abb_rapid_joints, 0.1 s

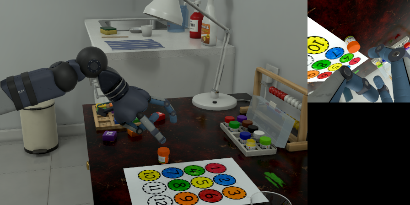R joints -9 -18 131 4 -75 -3, 338 42 86, 61 8 -79, 78 10 62, 11, tips 0 28 101, 33 0 146, 0 55 147, -33 0 146. Torso joints 367. Base. Camera 145 -811 474, 20 92 -33, 98 -22 0
MoveAbsJ [-8.8,-18.0,131.2,4.2,-75.2,-2.9], vmax, fine, tool0;
g_MoveTo 10.7;
Set_thumb [0.0,28.3,101.2];
Set_index [33.5,0.0,146.5];
Set_middle [0.0,55.0,146.7];
Set_ring [-33.4,0.0,146.4];
Set_torso [367.5];
Set_base [0.0,0.0,0.0];

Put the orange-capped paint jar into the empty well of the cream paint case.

MoveAbsJ [-9.4,-17.5,130.3,5.7,-75.1,-3.9], vmax, fine, tool0;
g_MoveTo 10.9;
Set_thumb [0.0,28.2,101.2];
Set_index [32.9,0.0,146.6];
Set_middle [0.0,55.5,147.0];
Set_ring [-33.8,0.0,146.6];
